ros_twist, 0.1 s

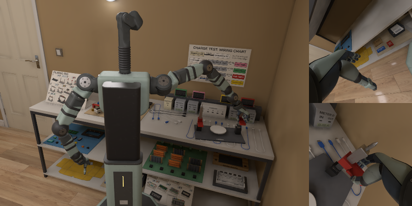R 212 -789 916, 2 -1 -100, -13 -99 1, 33, tips 12 16 104, 20 61 105, 5 61 106, -8 36 46. L 167 303 528, 1 -2 -100, -100 0 -1, 81, tips 13 10 103, 18 -89 104, 3 -90 105, -11 -90 102. Base. Camera -1112 -120 1620, 91 -4 -40, -3 -100 3

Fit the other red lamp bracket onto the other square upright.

right_twist: {linear: {x: 0.006, y: 0.005, z: -0.092}, angular: {x: 0.00, y: 0.00, z: 0.00}}
right_gripper: {position: 0.018}
right_thumb: {thumb_x: 0.000, thumb_y: 0.000, thumb_z: 0.000}
right_index: {index_x: 0.000, index_y: 0.000, index_z: 0.000}
right_middle: {middle_x: 0.000, middle_y: 0.000, middle_z: 0.000}
right_ring: {ring_x: 0.000, ring_y: 0.000, ring_z: 0.000}
left_twist: {linear: {x: 0.000, y: 0.000, z: 0.000}, angular: {x: 0.00, y: 0.00, z: 0.00}}
left_gripper: {position: 0.081}
left_thumb: {thumb_x: 0.000, thumb_y: 0.000, thumb_z: 0.000}
left_index: {index_x: 0.000, index_y: 0.000, index_z: 0.000}
left_middle: {middle_x: 0.000, middle_y: 0.000, middle_z: 0.000}
left_ring: {ring_x: 0.000, ring_y: 0.000, ring_z: 0.000}
cmd_vel: {linear: {x: 0.000, y: 0.000}, angular: {z: 0.00}}
